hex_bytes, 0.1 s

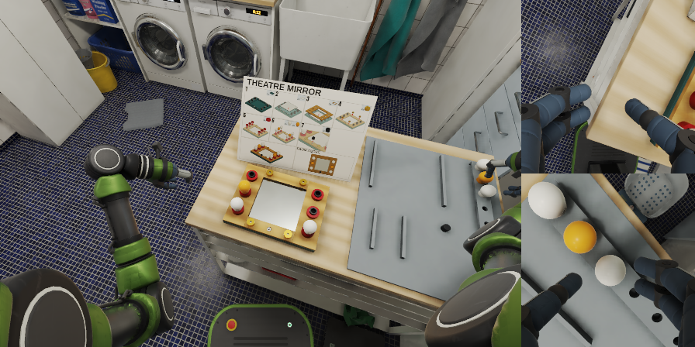R 750 693 410, 16 98 11, 58 0 -82, 49, tips 0 -34 146, 12 32 146, -12 33 147. L -250 680 406, 19 94 28, 98 -21 5, 32, tips 0 25 146, 12 -24 147, -12 -24 146. Base. Head 0 57. Camera 792, 0 84 54, 100 0 0

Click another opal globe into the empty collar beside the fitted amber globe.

8007F97F68008008009BF800800800800800800800800800800800800800800800BF9800800800800800800800800800800800800800800
